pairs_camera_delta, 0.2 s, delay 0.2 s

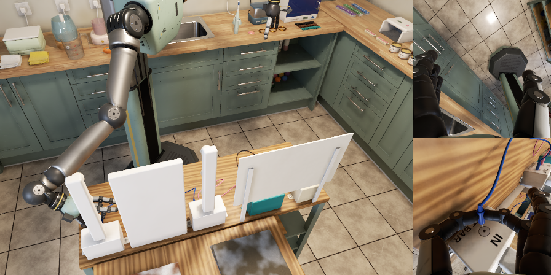R -364 287 1073, 76 47 44, 64 -67 -39, 5, tips 0 -14 129, 23 75 146, 0 9 131, -23 87 141. L 335 -573 1628, -1 72 70, -38 64 -67, 126, tips 0 76 145, 23 -74 147, 0 -74 147, -23 -74 147. Base. Camera 994, 1 -72 -70

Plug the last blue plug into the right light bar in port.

R: position x=+1 y=-2 z=-2 rotation rx=-0.1 ry=-6.2 rz=+1.8 grip=-5 thumb thumb_x=+0 thumb_y=+6 thumb_z=-3 index index_x=+0 index_y=+2 index_z=-1 middle middle_x=+0 middle_y=-11 middle_z=-6 ring ring_x=+0 ring_y=-4 ring_z=+3 | L: rotation rx=-0.1 ry=+0.0 rz=+0.0 | base forward=+0 left=+0 turn_left=+0.0
